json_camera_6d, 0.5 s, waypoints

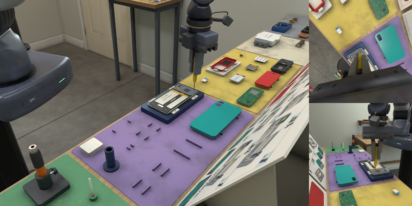R 121 -100 783, 1 84 55, 54 46 -71, 11. Base. Camera 449, -1 -83 -55
{"arm": {"position": [0.121, -0.100, 0.783], "rotation": [0.841, -0.303, 0.449, 0.542, 0.457, -0.706], "gripper": 0.011}, "base": [0.000, 0.000, 0.000]}

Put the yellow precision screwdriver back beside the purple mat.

{"arm": {"position": [0.123, -0.100, 0.782], "rotation": [-0.159, -0.538, 0.828, 0.987, -0.097, 0.127], "gripper": 0.000}, "base": [0.000, 0.000, 0.000]}
